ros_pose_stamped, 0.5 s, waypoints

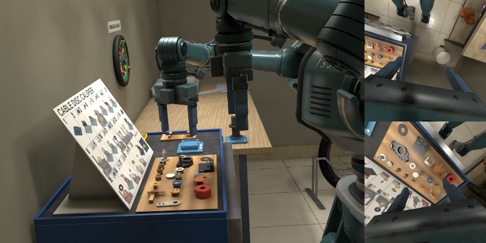R 444 -124 158, 0 0 -100, -77 63 0, 85. L 326 184 263, 0 0 -100, 0 100 0, 110. Base. Camera 419 953 466, 1 -97 -26, -100 1 -8
right_pose: {position: {x: 0.4445, y: -0.1238, z: 0.1575}, orientation: {x: 0.429, y: -0.903, z: 0.000, w: 0.001}}
right_gripper: {position: 0.0852}
left_pose: {position: {x: 0.3257, y: 0.1837, z: 0.2633}, orientation: {x: 0.000, y: 1.000, z: 0.000, w: 0.000}}
left_gripper: {position: 0.1100}
base: {forward: 0.0000, left: 0.0000, turn_left: 0.000}

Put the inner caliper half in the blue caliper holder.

right_pose: {position: {x: 0.4088, y: -0.1596, z: 0.1639}, orientation: {x: 0.832, y: -0.555, z: 0.000, w: -0.002}}
right_gripper: {position: 0.0602}
left_pose: {position: {x: 0.3259, y: 0.1836, z: 0.2634}, orientation: {x: 0.000, y: 1.000, z: 0.000, w: 0.001}}
base: {forward: -0.0002, left: 0.0001, turn_left: 0.000}
